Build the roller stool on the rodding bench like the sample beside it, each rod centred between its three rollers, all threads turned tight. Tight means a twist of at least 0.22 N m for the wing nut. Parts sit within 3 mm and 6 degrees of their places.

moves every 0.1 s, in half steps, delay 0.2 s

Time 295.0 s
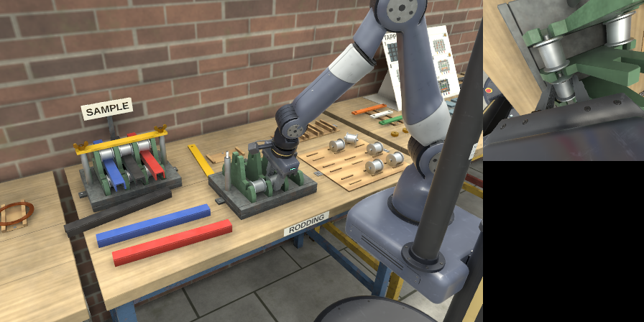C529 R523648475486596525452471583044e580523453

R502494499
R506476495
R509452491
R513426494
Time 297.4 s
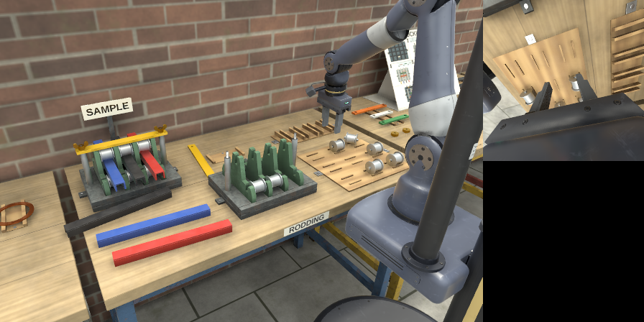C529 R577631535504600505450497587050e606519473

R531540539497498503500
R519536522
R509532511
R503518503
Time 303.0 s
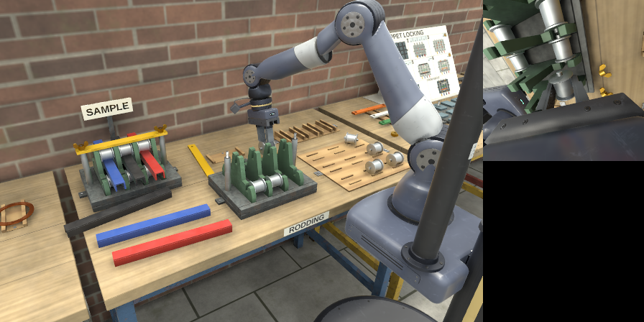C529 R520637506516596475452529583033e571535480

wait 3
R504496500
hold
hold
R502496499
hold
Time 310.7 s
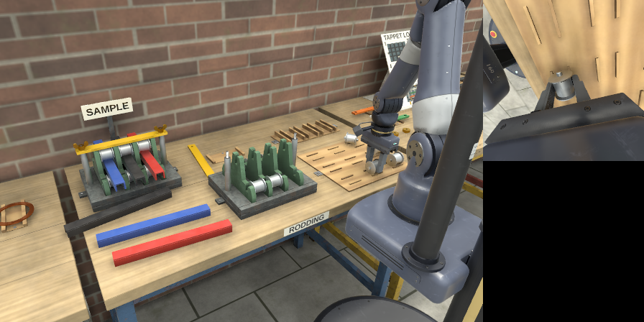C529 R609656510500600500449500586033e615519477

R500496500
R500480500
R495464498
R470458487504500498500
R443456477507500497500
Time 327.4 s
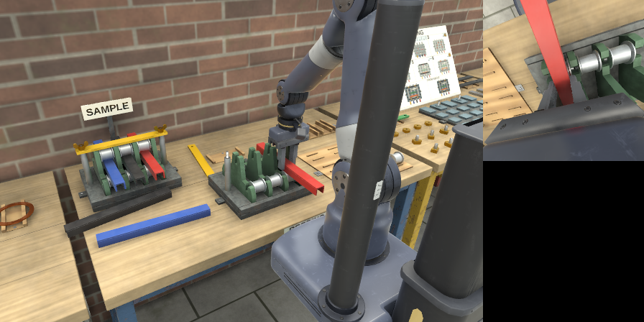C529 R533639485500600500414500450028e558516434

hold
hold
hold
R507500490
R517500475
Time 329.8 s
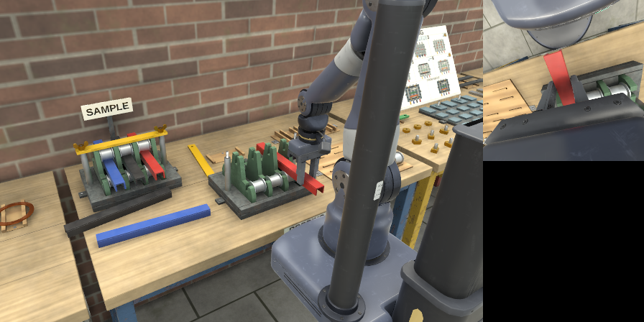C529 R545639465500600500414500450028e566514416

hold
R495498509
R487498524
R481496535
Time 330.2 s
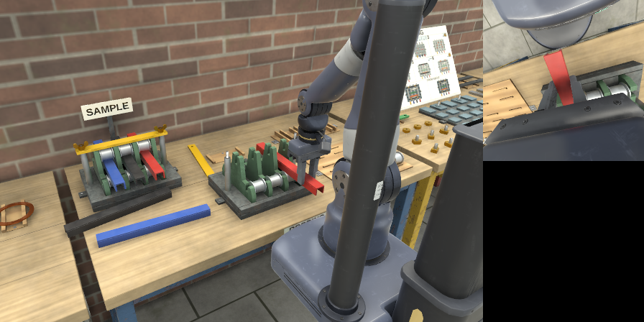C529 R545639465500600500414500449028e566514416

R480496538
R481498535
R484498527
R490498518
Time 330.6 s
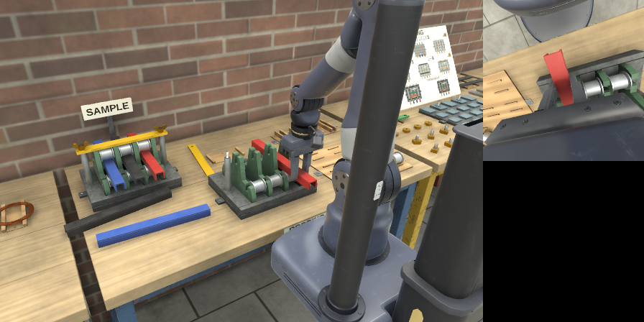C529 R540639473500600500414500450028e563514424

R497500508
hold
R500500500
hold
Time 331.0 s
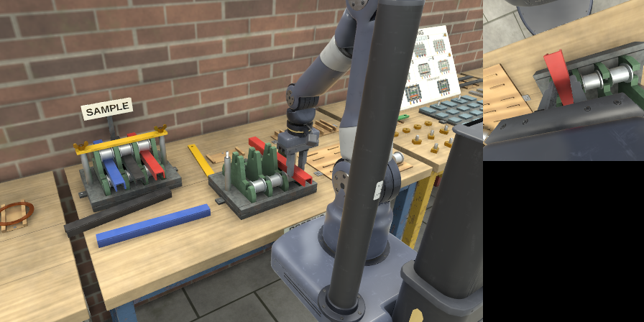C529 R539639475500600500414500450028e562515426

hold
R500500500500500500520
hold
hold
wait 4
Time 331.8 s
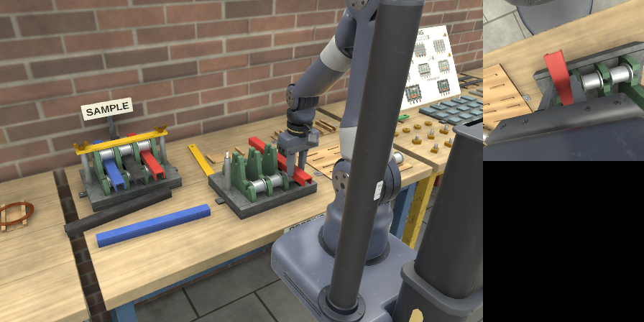C529 R539639475500600500414500450028e562515426

hold
hold
hold
R502486499500498500500
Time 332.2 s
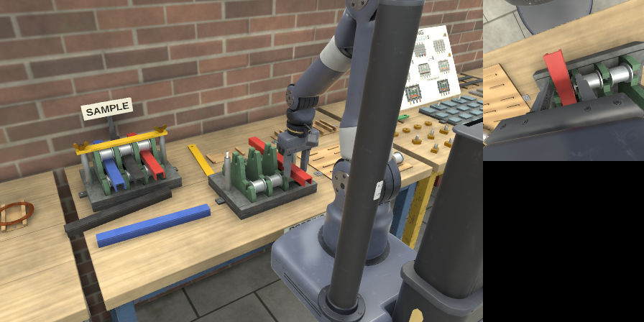C529 R539639475500600500414500450048e562515426

R502464499
R491442495500490500500
R471426489500476500500
R450430481500468500500
R428448473498464501500
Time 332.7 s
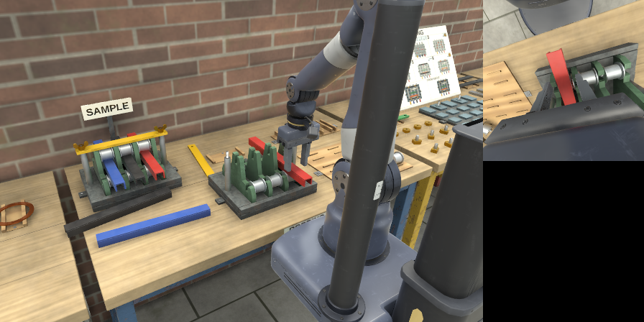C529 R538632475500600500415500447048e565514420

R413468469497464499500
R407482466500464500500
R405492465500464500500
R403498465498464501500
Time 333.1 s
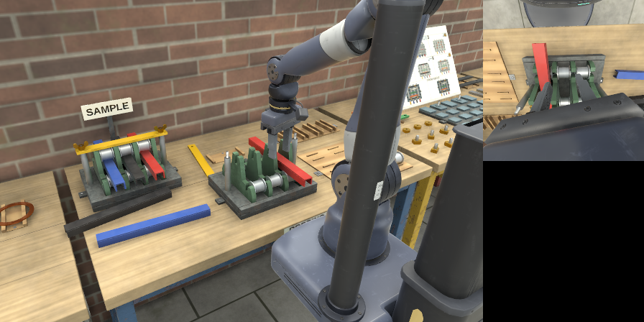C529 R523620470501600500432500427048e567514414

R404504467498466501500
R405508466499464503500
R403510465499464503500
R405512465498464501500
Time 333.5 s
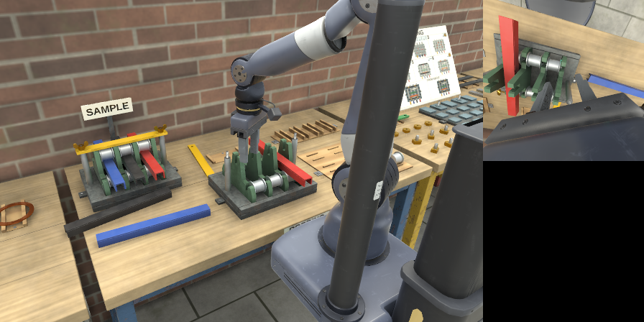C529 R502619462501600500454501411048e560514420

R405514465498464501500
R405518466501464502500
R405522466501464502500
R408528467498464501500
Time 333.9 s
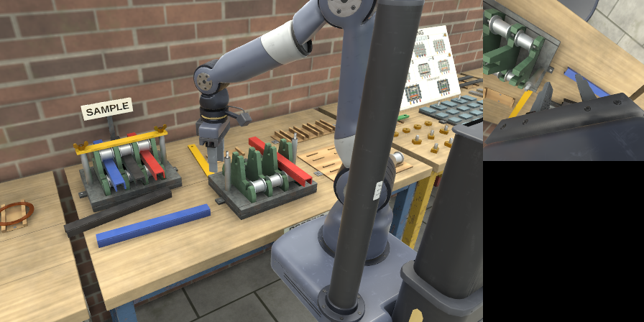C529 R481621454501600500480500402048e547517424

R411534468498464501500
R413542469501466502500
R421552472501466502500
R432562476498466501500
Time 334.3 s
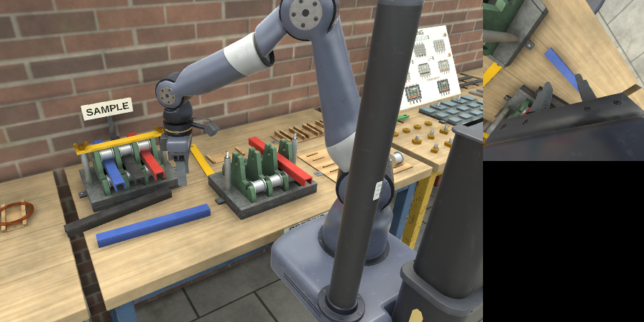C529 R461627446501600500508500400048e529522426

R449564484498470501500
R469560490501476502500
R484550494501480502500
R494540496499484503500
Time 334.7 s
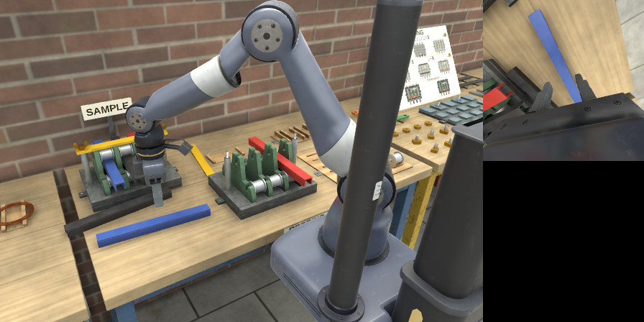C529 R445642440501600500534500406048e511534426

R499528498499490503500
hold
hold
hold
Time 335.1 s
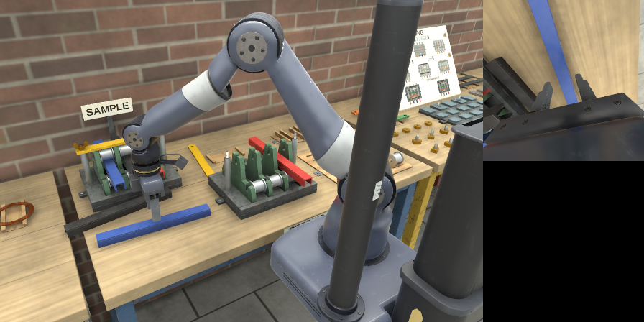C529 R443650439500600500544500410048e508537427

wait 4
R510508502
R515520504501500497500
R511528504
R503530503
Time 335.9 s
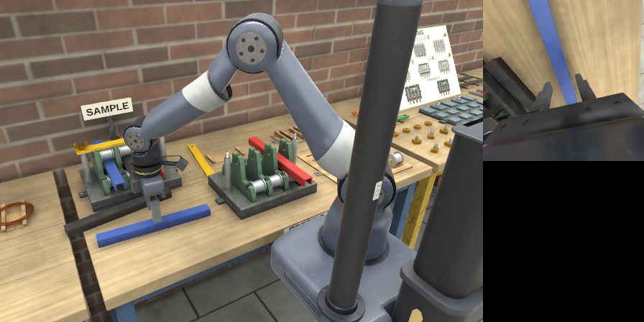C529 R444651440500600500544500410048e507537427

R503526501
R502520499
R502510499
hold
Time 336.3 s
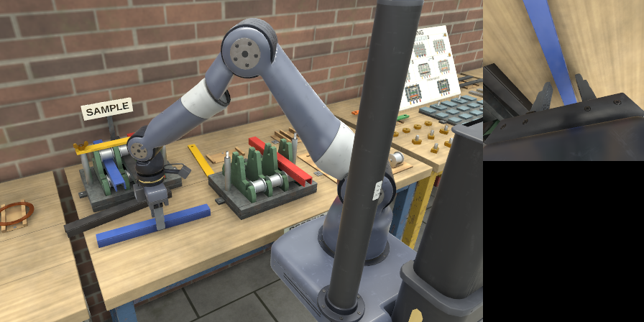C529 R445657440501600500544500410048e505539428

hold
R503498501501500502460
R503498501501500502460
R502498499500500500460
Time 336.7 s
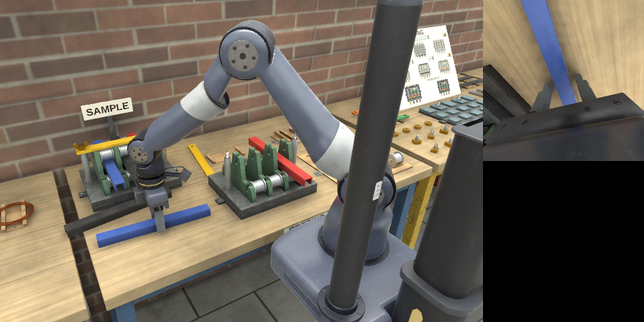C529 R445659440501600500544500410048e504540428

R500498500500500500461
hold
hold
R502496499
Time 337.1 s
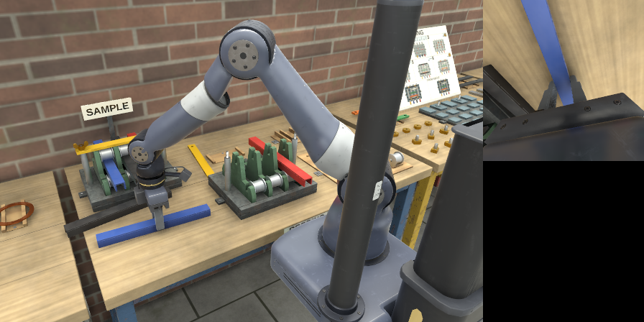C529 R445658440501600501544500410028e504540428

R502480499500502500500
R504460500500506500500
R513438505498518501500
R525426511498528501500
R536424516501534502500
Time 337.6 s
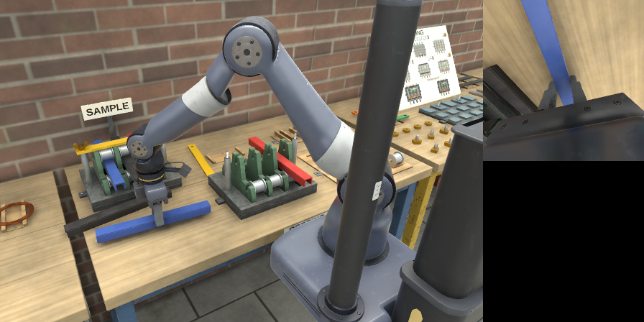C529 R445654440501600501540500408028e506538427

R544434519500536500500
R551442521500536500500
R555446523500534500500
R560448525500534500500
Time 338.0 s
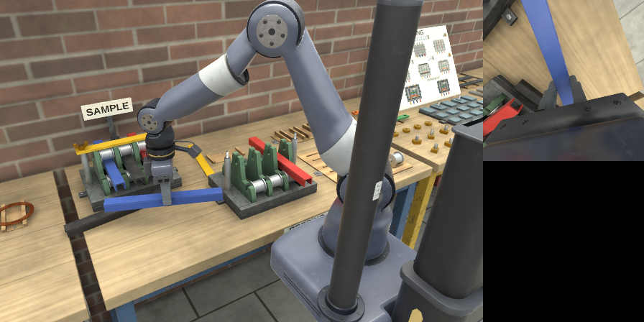C529 R453639444501600500515500401028e517529427

R561452527500534500500
R561454527500534500500
R561456527500534500500
R563456528500534500500
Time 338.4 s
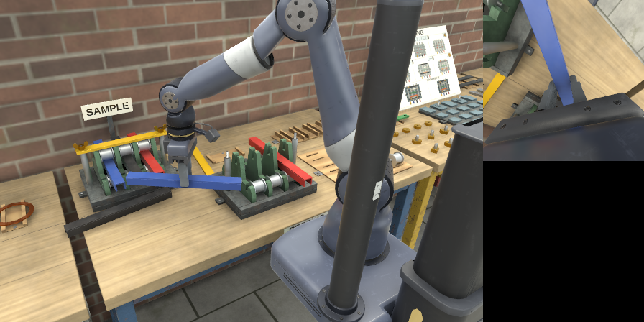C529 R466629450501600500488500401028e530522427

R563456528500534500500
R563458528500536500500
R563460528500534500500
R566462529500534500500
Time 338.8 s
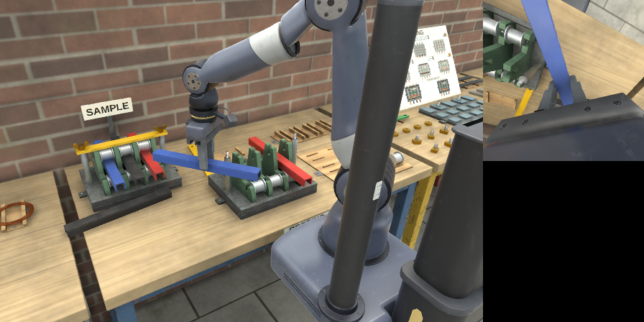C529 R479620456501600500462500408028e543518426

R566462529500534500500
R566468529500534500500
R567476531502534499500
R567490531501534497500
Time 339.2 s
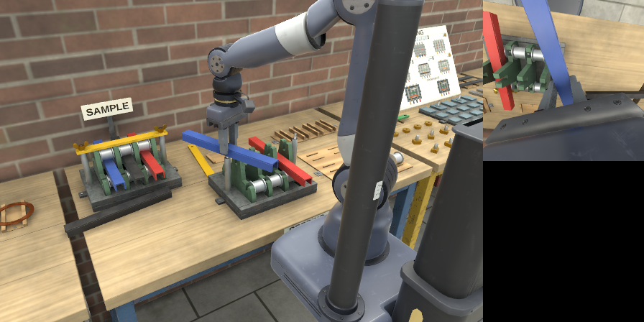C529 R495612464500600499436499423028e558514421

R562504529500534500500
R548524522500530500500
R528534513500524500500
R511534506500516500500
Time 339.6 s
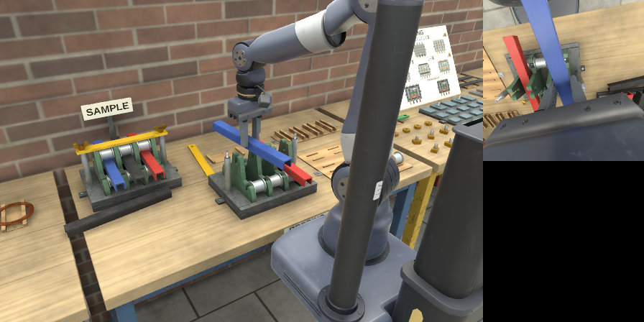C529 R507613469501600499420500440028e562514419

R505526502502510499500
R503514501
hold
hold
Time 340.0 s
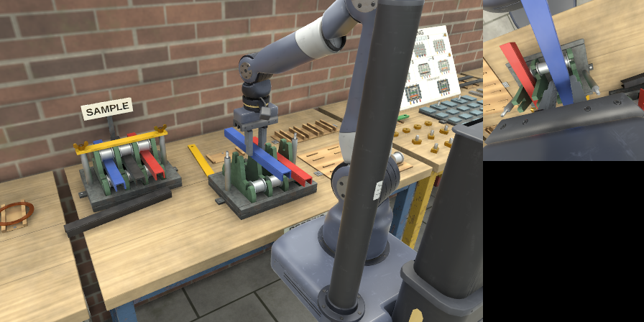C529 R509620470501600499414501450028e560514421

hold
R502500499498500501500
R502508499
R502524499
R502536499
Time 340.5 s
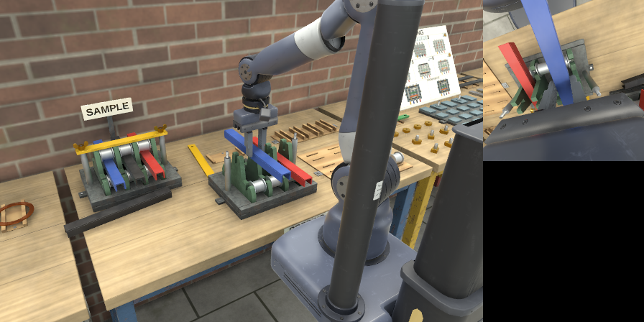C529 R509621470501600498414500450028e560514422

R502544499
R500542500
R500536500
R501528502
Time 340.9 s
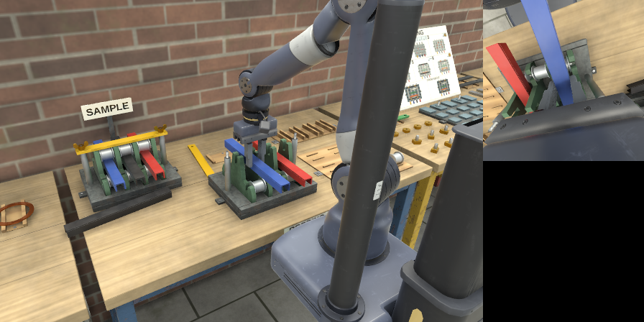C529 R509630470501600498414500449028e556515426

R503522501
R504516498
R502510499
R500506500
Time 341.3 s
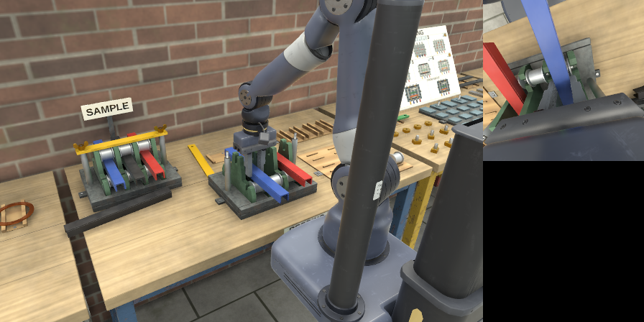C529 R509638470501600498414500449028e551517431

R500502500
hold
R502498499
hold
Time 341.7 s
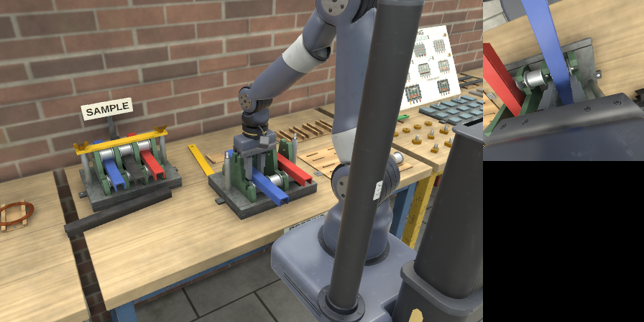C529 R509639470501600499414500449028e550517431

R502502499498500501514
hold
hold
hold
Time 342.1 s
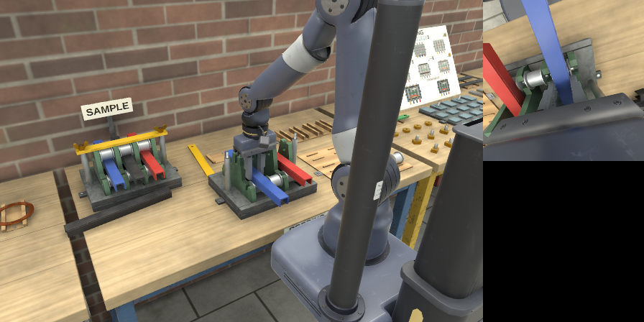C529 R509639470501600498414500449032e550517432

R504498498
R512498483
R522498466503500501500
R531500448
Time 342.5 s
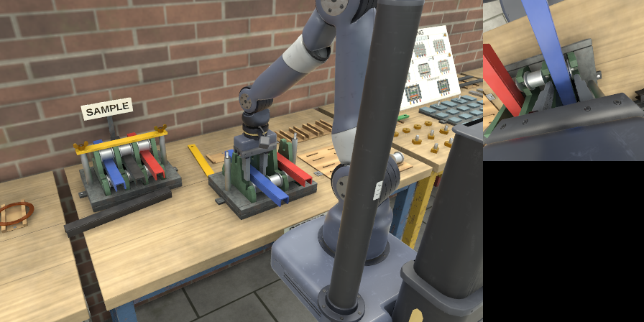C529 R510639470501600498414500449042e550517432

R538500439
R535498442
R528498452500500500500
R524500461
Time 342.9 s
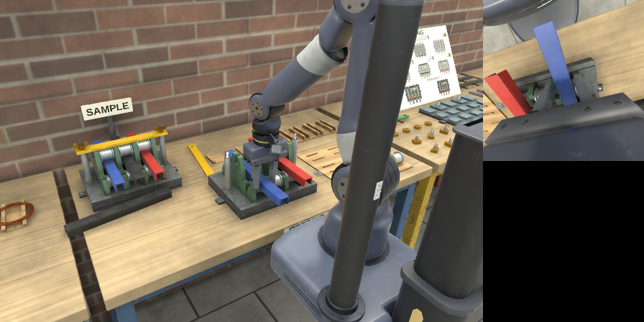C529 R517639457500600500414500449042e558514422

R519500469500500500500
R510500484
hold
hold
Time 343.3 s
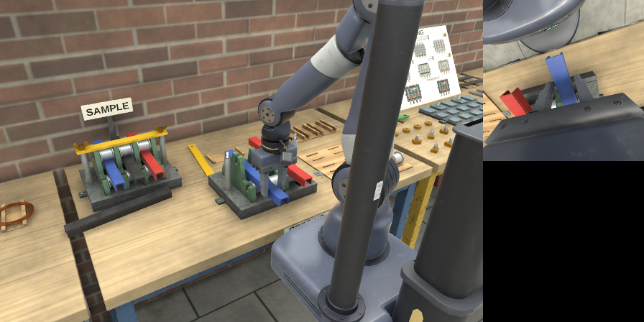C529 R521639451500600500414500449042e563514418

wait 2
R502500499500500500460
R502500499500500500460
R500498500500500500460
hold
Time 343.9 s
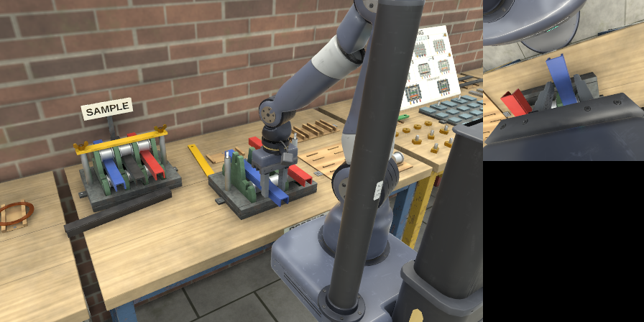C529 R521639450500600500414500449036e563514418

hold
hold
R499498503
R493496514
